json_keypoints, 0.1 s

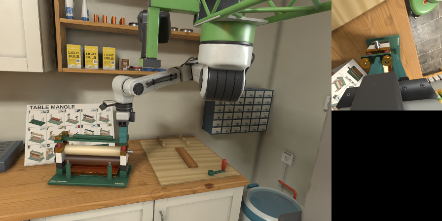R 628 256 1094, 0 0 -100, -99 17 0, 31. Base. Camera -210 300 1423, 94 -25 -23, -24 -97 6
{"arm": {"points": [627.8, 256.6, 1213.9, 653.1, 251.7, 1093.9, 602.5, 260.5, 1093.9]}, "base": [0.0, 0.0, 0.000]}

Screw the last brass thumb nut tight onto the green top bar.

{"arm": {"points": [627.9, 256.5, 1214.1, 646.3, 259.7, 1094.1, 609.7, 252.2, 1094.1]}}
